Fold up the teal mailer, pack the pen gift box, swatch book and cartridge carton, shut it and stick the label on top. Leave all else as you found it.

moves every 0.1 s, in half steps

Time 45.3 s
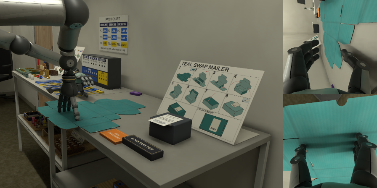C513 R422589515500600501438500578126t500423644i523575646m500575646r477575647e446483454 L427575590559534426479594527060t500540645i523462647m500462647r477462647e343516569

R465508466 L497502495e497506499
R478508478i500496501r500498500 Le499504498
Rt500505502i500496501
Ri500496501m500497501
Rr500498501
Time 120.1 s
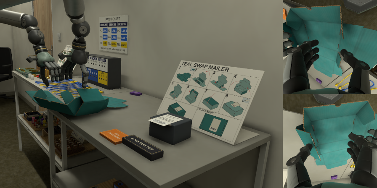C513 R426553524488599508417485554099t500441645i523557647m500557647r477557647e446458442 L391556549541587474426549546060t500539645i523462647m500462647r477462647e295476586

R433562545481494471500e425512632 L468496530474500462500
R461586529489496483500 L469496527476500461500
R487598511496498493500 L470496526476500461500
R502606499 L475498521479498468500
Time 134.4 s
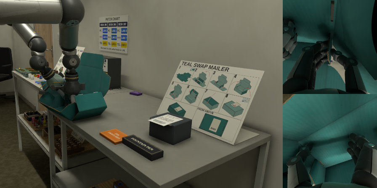C513 R425589521501600500466501594099t500442645i523559646m500558646r477557646e442481459 L411579559550579536435506576000t500508643i523491647m500494647r477496645e333480579

R504518496504518503500t500501500 L530516514499518503500e487502506
R503516496504514503500i500498500 L523516511500516504500
R502516495504510503500i500498501 L518516509500512504500
R502516495504508503500i500497501 L513518507
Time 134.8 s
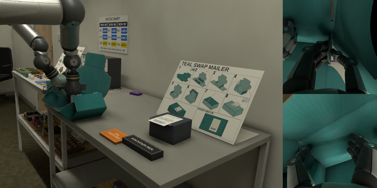C513 R426589522501600500474500597099t500441645i523559646m500558646r477557646e442482459 L415579560553579531443506582000t500508643i523491647m500494647r477496645e330480580

R499516494 L509518504499504503500
Rm500498501
Rt500500501i500497501 L504516503500502504500
hold
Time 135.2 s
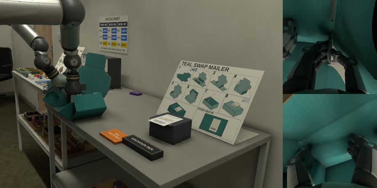C513 R426589522501600500475500597099t500441645i523558647m500558647r477557646e442482458 L415579560553579531443506582000t500508643i523491647m500494647r477496645e330480580

hold
R499490498
R501462502503496501500t500498500i500499500m500501500r500502500
R504432504503470501500t500494500i500505500m500506500r500505500e498446492
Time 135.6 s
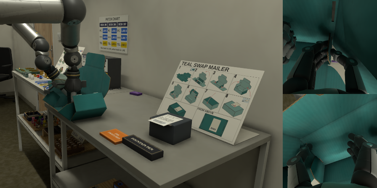C513 R426584522500600501471499596099t500441645i523557647m500557647r477558646e443480458 L416579561553579531443506582000t500508643i523491647m500494647r477496645e330480580

R501420502503438501500t500493499i500507499m500507499r500506500
R498424496501416497500r500505500
R498434487499408494500t500500499i500501499m500500499r500500501 L498516501
R492450470498410487500t500498500i500503500m500502500r500502500e487436488
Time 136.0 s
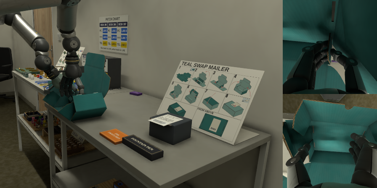C513 R426568521502600501421501561109t500436645i523562646m500562646r477563647e441466455 L416579561553579531443506582000t500508643i523491647m500494647r477495645e330480580

R485462456497414481500t500494500i500506500m500506500r500505500e486436485
R480468447498418474500t500493501i500509501m500509501r500509500
R480472443502422472500t500493501m500509500r500508500
R484480445504424476500t500494500i500506500r500506500
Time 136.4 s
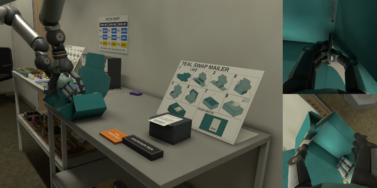C513 R422561510518598508402518505126t500428645i523571647m500572647r477572647e439453450 L416579561553579531443506582000t500508643i523491647m500494647r477495645e330480580

R490492453506426481500t500495500e508470458
R497518468510432488500e524498454
R505544484513442496500e536528455
R512560496508466498500
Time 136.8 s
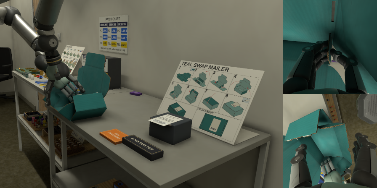C513 R422567505518595524411526462126t500424645i523574646m500574646r477574647e443451441 L416579561553579531443506582000t500508643i523491647m500494647r477495645e330480580

R513562504504490498500
R520538517497506499500
R527514527493514499500
R530500529488522499500
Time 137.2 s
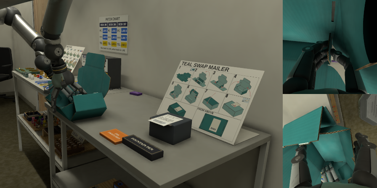C513 R427574509520596520410526465126t500424645i523574646m500574646r477576646e445458444 L416579561553579531443506582000t500508643i523491647m500494647r477495645e330480580

R525500528484528499500
R520498526484528499500r500497501
R513498521486524498500
R508498512492516497500
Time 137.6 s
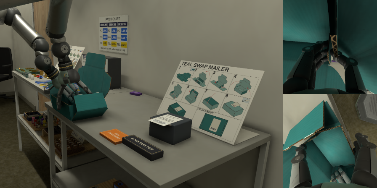C513 R431574513523597506405523480126t500424645i523574646m500574646r477575646e439459454 L416579561553579531443506582000t500508643i523491647m500494647r477495645e330480580

R502500504497506499500r500497501
hold
Rr500496502
R502500499
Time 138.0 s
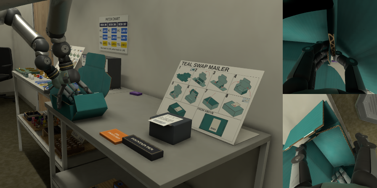C513 R431574513523597505405523481126t500424645i523574646m500574646r477575646e439460455 L416579561553579531443506582000t500508643i523491647m500494647r477495645e330480580

R509504504498500505500
R515510508498500510500
R514514506498502510500
R510518502499502507500
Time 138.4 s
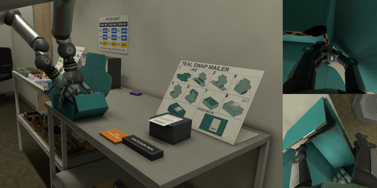C513 R433576515517599503403517480126t500424645i523574646m500574646r477575646e440462455 L416579561553579531443506582000t500508643i523491647m500494647r477495645e330480580

R504518500499500507500
R502520499498500505500r500495502e502512504
R504528498499502507500e501514506
R506532499497502508500t500504501e506522504
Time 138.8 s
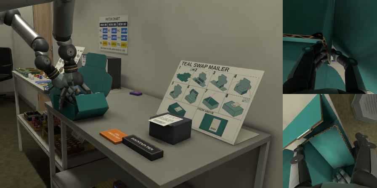C513 R432577516516599504403516480126t500418642i523574646m500574646r477574647e440462455 L416579561554579531443506582000t500508643i523492647m500494647r477495645e330480580

R509528496496502509500t500507503
Rt500510504
Rt500512506r500497501
Rt500514506
R507522492t500513505i500498500m500498500r500499500 Lt500480488i500514494m500514494r500510495
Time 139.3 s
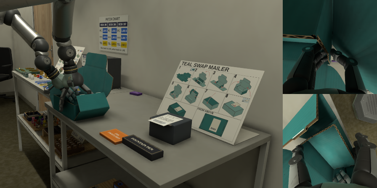C513 R432578516517598504404518479126t500417641i523574646m500574646r477574647e440463456 L416579561554579531443506582000t500508643i523492647m500494647r477495645e330480580

R507524492t500512506i500497501m500497501r500498501 L496508500499492507500t500493497i500505498m500505498r500504499
R507526492t500520508i500493502m500493502r500493502 L496498500497486508500t500501500i500499500m500499500r500499500
Rt500529510i500489503m500489503r500488504 L498494501496488506500
Rt500532511i500490503m500489503r500487504 L498492501m500501500r500502499
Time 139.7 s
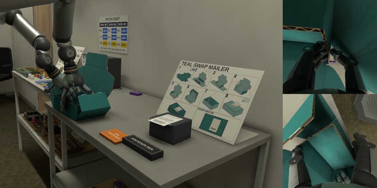C513 R433578516518598505404519479126t500416641i523568648m500568648r477574646e440463456 L416579561550580533438506578000t500509644i523491648m500491648r477491647e333479579

Ri500493502 L498488501r500503499
Rt500530510 L497482499t500501500i500499500m500500499r500502499
Rt500528509i500499500m500499500r500488503 L487470493t500505500i500495500m500497499r500498499
Rt500527509r500489503 L476456483t500511500i500491499m500490498r500493498e490466498
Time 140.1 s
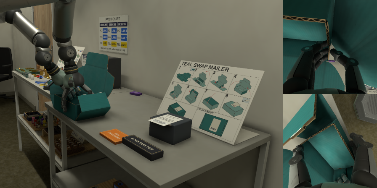C513 R433578516518598505404519479126t500417642i523561650m500562650r477574646e440463456 L414574560549581533437506578003t500510644i523489648m500489648r477489647e332477579

Ri500501500 L466442477t500513501i500489499m500486498r500488498e484456499
Rt500526509 L459434480497502504500t500503501i500500499m500497499r500498500e468454503
Rt500525508m500500501r500490503 L453430504491504504500t500502501i500500499m500499500r500498501e425460515
Rt500524508i500501499m500501500 L445434530485506505500t500503500i500498500m500500501r500498501e383474525
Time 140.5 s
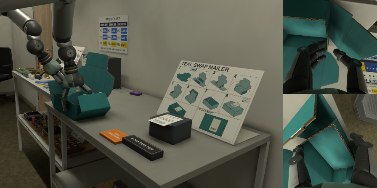C513 R433578516518598505404519479126t500417641i523563650m500563649r477573646e440463456 L405561557548582530438507578019t500518645i523484646m500481646r477484646e323467581

Rr500491503 L441440552480506505500t500508500i500493500m500495500r500493500e356490525
L438454564480506505500t500511500i500490500m500491500r500490500e354508517
Ri500501500 L436472572487506500500t500512500i500489500m500489500r500489500e358526506
Rt500523508i500501500 L437490574493506495500t500513500i500488500m500488500r500488500
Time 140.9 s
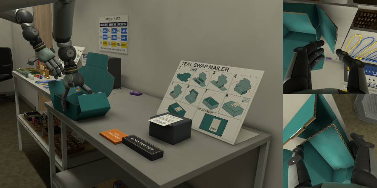C513 R433578516518598504404519479126t500417641i523563649m500563649r477573646e440463456 L391551570548586518442516580035t500527645i523475646m500474646r477475646e291468584

Ri500501500r500492503 L437512572496506491500t500513500i500488500m500488500r500488500
Rt500522508i500501500 L442534563498506487500t500509500i500491500r500491500
Rm500501500 L454566541497510481500
L469590518497512477500
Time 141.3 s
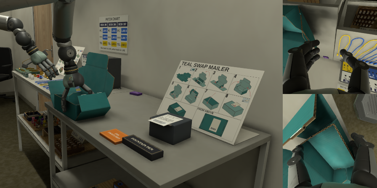C513 R433578516518598504404519479126t500417641i523565649m500564649r477573646e440463456 L378558583557581512449524582057t500538645i523464646m500463646r477464646e266482580

L481594503498514474500
L493586495497514472500
Rt500523508m500499500 L511556486498514474500
Rr500491503 L523528479498512479500
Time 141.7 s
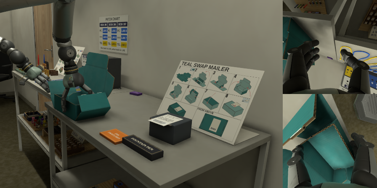C513 R433578516518598504404519479126t500417641i523565649m500564649r477573646e440463456 L377575583572569504463534586059t500539645i523463646m500463646r477463646e258491577

L521508485498508487500
L511504490
Rr500492503
hold
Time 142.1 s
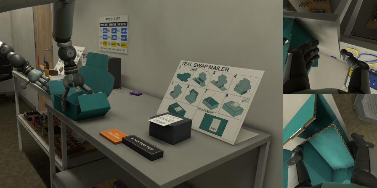C513 R433578516518598505404519479126t500417641i523565649m500563649r477573646e440463456 L380576581576565500468537587059t500539645i523463646m500463646r477463646e259491577

Rt500522508m500501500 L504496498
L517488489499500498500
L533476477499502498500
L540470469497502499500
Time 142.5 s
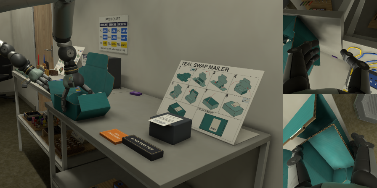C513 R433578516518598504404519480126t500417641i523565649m500564649r477573646e440463456 L383573579577564500469538587059t500539645i523463646m500463646r477463646e261491578

L544466467497502499500
L543466470499502498500
L543468470499502498500
L545468469497502499500
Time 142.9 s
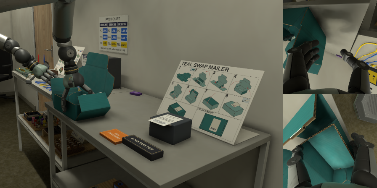C513 R433578516518598504404519480126t500417641i523565649m500564649r477573646e440463456 L392566572577563498471539587059t500539645i523463646m500463646r477463646e267489581

L545470469497502499500
L548472471
L550476475
L555476475
